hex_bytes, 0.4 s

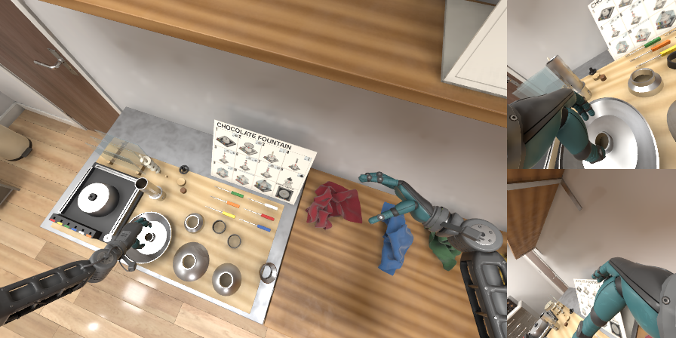R 308 562 141, -94 34 -1, -2 -1 100, 96, tips 15 -12 123, 21 106 124, 4 106 125, -13 107 122. L -435 897 73, 0 100 0, -9 0 -100, 60, tips 15 -10 124, 24 -84 125, 6 -84 125, -10 -40 66. Base. Head 0 68. Camera 986, 0 93 37, 100 0 0

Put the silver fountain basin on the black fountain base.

8008008008008008000008008008008008008008008008008008008007C082E8297FF80581D614800800800800800800800800800800800800800800800800800
